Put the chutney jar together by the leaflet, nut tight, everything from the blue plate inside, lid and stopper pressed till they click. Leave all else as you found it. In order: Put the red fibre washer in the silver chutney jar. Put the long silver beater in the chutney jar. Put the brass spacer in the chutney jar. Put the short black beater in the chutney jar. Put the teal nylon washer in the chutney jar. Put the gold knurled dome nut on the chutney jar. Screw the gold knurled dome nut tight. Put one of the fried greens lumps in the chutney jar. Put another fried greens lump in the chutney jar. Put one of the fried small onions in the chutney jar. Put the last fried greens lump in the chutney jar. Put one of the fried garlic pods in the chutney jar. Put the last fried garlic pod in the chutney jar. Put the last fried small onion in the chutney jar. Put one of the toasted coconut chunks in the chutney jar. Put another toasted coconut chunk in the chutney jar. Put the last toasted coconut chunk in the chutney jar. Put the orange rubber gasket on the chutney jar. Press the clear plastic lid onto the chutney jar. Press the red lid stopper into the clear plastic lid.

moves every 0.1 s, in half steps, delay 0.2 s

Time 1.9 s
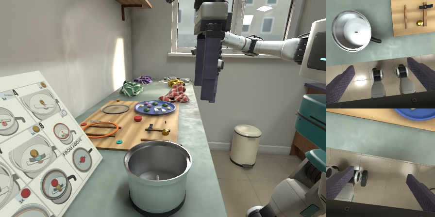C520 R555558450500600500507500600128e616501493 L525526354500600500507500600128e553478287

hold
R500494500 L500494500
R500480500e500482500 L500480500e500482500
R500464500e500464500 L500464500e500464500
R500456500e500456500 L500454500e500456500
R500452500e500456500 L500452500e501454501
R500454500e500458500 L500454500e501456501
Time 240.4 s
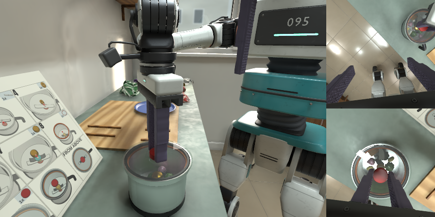C520 R499556332501600500464500593034e494502406 L548511315500600500425500566128e618463296

R499518501
R499522501
R499526501
R500530503
R500534503
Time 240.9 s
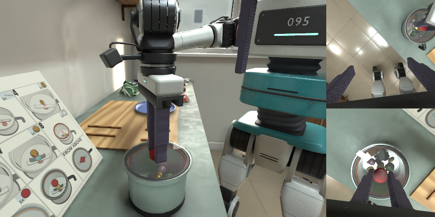C520 R499557332500600499464501593034e494502406 L548511315500600500425500566128e618463296

R500502500
hold
hold
R500502500500500500500
hold
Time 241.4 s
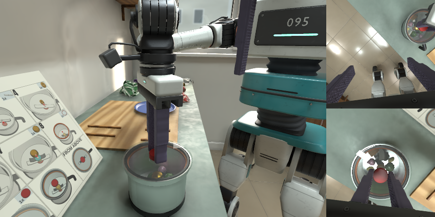C520 R499557332501600499464501593034e494502406 L548512315500600500425500566128e618463296

hold
R500502503501500501514
hold
hold
hold
hold
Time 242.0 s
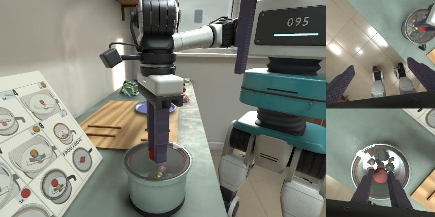C520 R499557332500600499464501593034e494502406 L548511315500600500425500566128e618463296

hold
R500494497
R500486497
R500474500503500500500
R500460503
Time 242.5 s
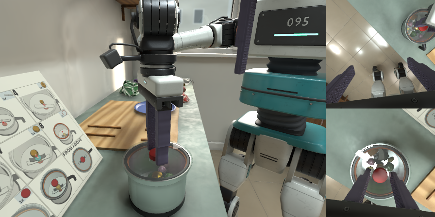C520 R499557332500600500464501593048e494502406 L548511315500600500425500566128e618463296

R498452514501500501500e492468506
R497454533e481460529
R494458557500500500532e474460549
R493464578e470466570
R490470587e472466580
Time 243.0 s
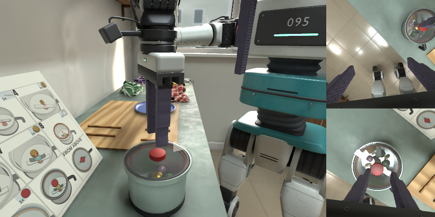C520 R499546335499600501464499593048e492495408 L548511315500600500425500566128e618463296

R492474585e477470580
R494480571e487482570
R495486550
R497494527
R499498510
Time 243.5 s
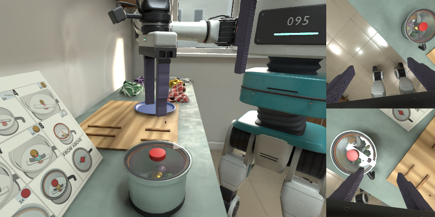C520 R497538357499600500464500593080e486487429 L548511315500600500425500566128e618463296

hold
hold
hold
hold
hold
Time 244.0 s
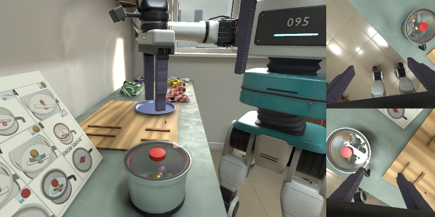C520 R496537360500600501464499593080e485487432 L548511315500600500425500566128e618463296

hold
hold
hold
hold
hold
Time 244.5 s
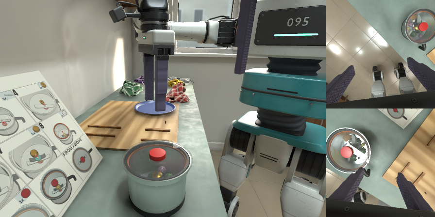C520 R496537360500600501464499593080e485487432 L548511315500600500425500566128e618463296

done
